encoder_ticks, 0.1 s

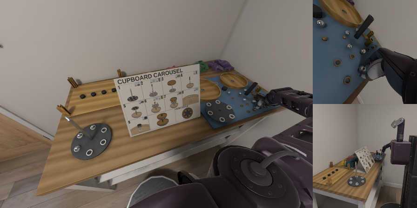R joints 74 101 -109 57 85 -32 44, 210 -762 32, 0 0 -100, 28 -96 0, 6, tips 13 27 104, 13 54 105, 6 37 58, -8 34 52, -17 33 47. Torso joints 648. Base. Head -26 49. Camera 120 -39 527, 59 -29 -75, -45 -90 0
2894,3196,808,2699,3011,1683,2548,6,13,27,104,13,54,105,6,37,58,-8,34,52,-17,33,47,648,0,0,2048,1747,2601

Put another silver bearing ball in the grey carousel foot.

2901,3255,897,2809,2962,1606,2522,0,14,38,101,14,44,102,6,37,57,-8,34,51,-17,33,46,648,0,0,2048,1747,2601
